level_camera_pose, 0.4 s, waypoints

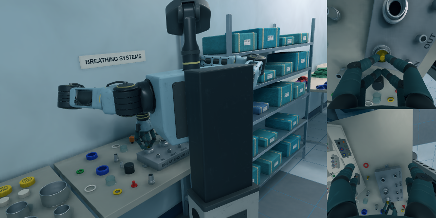R 165 290 1253, 0 100 0, 51 0 -86, 112, tips 19 -66 131, 19 66 131, -19 66 131, -19 -66 131. L -124 442 1024, 0 100 0, 83 0 -56, 7, tips 19 13 131, 19 -10 132, -19 -6 130, -19 6 130. Base. Camera 525, -2 25 97, 100 9 0
R541572563500600500551500414112t500500500i500500500m500500500r500500500 L469611506500600500583500444007t500500500i500500500m500500500r500500500 B500500500

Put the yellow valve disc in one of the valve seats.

L469611506500600501583500445014t500505500i500496500m500496500r500505500
